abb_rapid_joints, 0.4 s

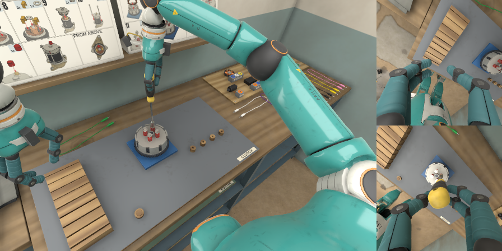R joints 115 43 -68 58 -80 104 -94, 590 -121 318, 1 7 -100, 72 -69 -4, 20, tips 0 -20 145, 12 22 146, -12 13 144. L joints 100 64 -53 97 -79 110 -2, 478 209 292, 0 0 -100, 50 -87 0, 30, tips 0 24 145, 12 -23 147, -12 -23 147. Torso joints 455. Base. Camera 130 133 692, 50 -47 -73, -60 -79 9
T_ROB_R: MoveAbsJ [114.9,43.0,-67.8,57.7,-80.1,103.6,-93.9], vmax, fine, tool0;
T_ROB_R: g_MoveTo 20.2;
T_ROB_R: Set_thumb [0.0,-19.7,145.0];
T_ROB_R: Set_index [11.5,22.4,146.2];
T_ROB_R: Set_middle [-11.5,12.8,144.1];
T_ROB_L: MoveAbsJ [99.7,64.4,-53.4,96.9,-78.7,109.6,-2.3], vmax, fine, tool0;
T_ROB_L: g_MoveTo 29.6;
T_ROB_L: Set_thumb [0.0,23.8,145.2];
T_ROB_L: Set_index [11.5,-22.8,146.6];
T_ROB_L: Set_middle [-11.5,-23.0,146.8];
Set_torso [454.8];
Set_base [0.0,0.0,0.0];

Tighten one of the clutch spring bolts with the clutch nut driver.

T_ROB_R: MoveAbsJ [115.1,44.3,-68.8,61.7,-80.4,101.8,-65.8], vmax, fine, tool0;
T_ROB_R: g_MoveTo 5.5;
T_ROB_R: Set_thumb [0.0,-9.4,141.2];
T_ROB_R: Set_index [11.5,7.2,141.1];
T_ROB_R: Set_middle [-11.5,11.2,143.6];
T_ROB_L: MoveAbsJ [99.8,64.4,-53.4,96.8,-78.7,109.6,-2.3], vmax, fine, tool0;
T_ROB_L: g_MoveTo 29.5;
T_ROB_L: Set_thumb [0.0,23.9,145.2];
T_ROB_L: Set_index [11.5,-22.2,146.5];
